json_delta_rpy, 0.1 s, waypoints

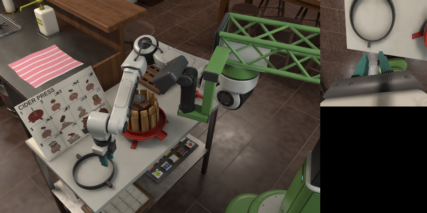R 748 241 164, 0 -1 -100, -1 -100 1, 32. Base. Camera 269 849 1172, 27 -67 -69, -93 -37 0

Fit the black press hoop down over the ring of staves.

{"arm": {"position": {"x": -6.5, "y": 22.1, "z": -102.3}, "rotation": {"roll": 0.3, "pitch": -0.1, "yaw": -19.6}}, "base": {"forward": -0.3, "left": 0.6, "turn_left": 0.1}}
